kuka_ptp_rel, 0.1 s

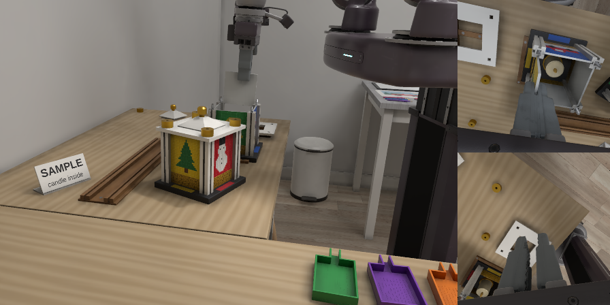R joints 33 0 36 114 0 30 -153, 303 -344 220, 0 0 -100, -86 -50 0, 13. L joints -45 33 8 108 -3 28 33, 345 -85 181, 4 -1 -100, 24 97 0, 2. Torso joints 768. Base. Camera 452 899 314, -7 -95 -32, -100 7 3

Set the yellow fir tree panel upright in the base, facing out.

R: PTP_REL {A1 -0.04, A2 -0.02, A3 0.00, A4 0.02, A5 -0.02, A6 0.00, A7 0.06}
L: PTP_REL {A1 0.35, A2 0.79, A3 -0.34, A4 -1.04, A5 0.91, A6 1.48, A7 -1.91}
L: GRIP(0.0)
